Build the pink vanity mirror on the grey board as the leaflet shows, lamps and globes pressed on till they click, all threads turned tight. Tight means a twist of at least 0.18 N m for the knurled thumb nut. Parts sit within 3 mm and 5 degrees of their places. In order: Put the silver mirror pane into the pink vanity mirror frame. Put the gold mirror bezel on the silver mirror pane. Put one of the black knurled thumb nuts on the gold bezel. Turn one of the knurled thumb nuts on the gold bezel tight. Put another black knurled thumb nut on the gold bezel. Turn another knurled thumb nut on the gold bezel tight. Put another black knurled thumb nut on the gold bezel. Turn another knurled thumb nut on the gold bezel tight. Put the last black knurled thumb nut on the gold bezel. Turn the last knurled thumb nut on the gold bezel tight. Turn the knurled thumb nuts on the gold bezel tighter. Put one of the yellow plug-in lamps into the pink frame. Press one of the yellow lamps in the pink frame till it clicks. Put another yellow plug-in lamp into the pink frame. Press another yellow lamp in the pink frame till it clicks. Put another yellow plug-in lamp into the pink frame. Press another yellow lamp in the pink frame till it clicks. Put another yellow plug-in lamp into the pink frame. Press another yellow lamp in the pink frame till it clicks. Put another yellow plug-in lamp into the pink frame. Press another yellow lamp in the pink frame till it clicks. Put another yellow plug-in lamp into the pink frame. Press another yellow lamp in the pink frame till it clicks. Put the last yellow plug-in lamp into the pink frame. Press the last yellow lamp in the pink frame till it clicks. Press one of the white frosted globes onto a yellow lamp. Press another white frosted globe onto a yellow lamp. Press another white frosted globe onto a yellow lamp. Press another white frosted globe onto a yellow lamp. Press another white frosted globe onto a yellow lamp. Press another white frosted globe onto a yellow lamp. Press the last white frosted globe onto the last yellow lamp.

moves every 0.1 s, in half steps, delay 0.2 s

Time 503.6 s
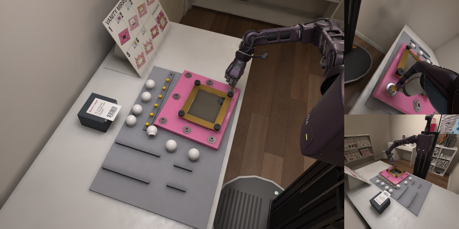C555 R576716445499600501449500414000t512535604i515543605m505537558r492534551l482533547e648657459

Rm500500501
R500516498
R498492498
R475478503500508500500t501506498i500494498r500500501
R437474509500524500500t501498500i499502500m500500502r500500502l500500501
R410482512500534500500t501489500i499512500m500500503
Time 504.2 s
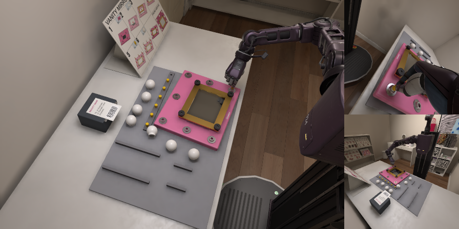C555 R576716445500600501449501414000t512535604i515543605m505537558r492535551l482534547e648656459

R397490516500538500500t501486500i498518501m500500504l500500501
R393494517500540500500i499513499r500500502l500500501
R395498517500540502500l500500501
R395502517500540502500t500498500l500500501
R395504517502540500500i500501500r500499501
